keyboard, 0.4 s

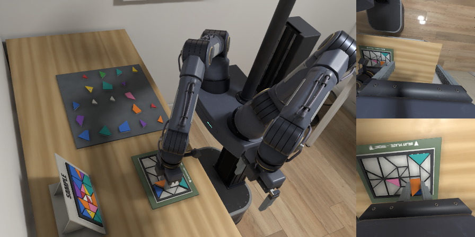R 114 964 618, 0 100 0, 41 0 -91, 25. L 323 728 472, 0 100 0, 43 0 -90, 110. Base. Camera 1000, 12 71 69, 99 -16 0

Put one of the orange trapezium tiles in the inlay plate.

R> a1 f7 x9
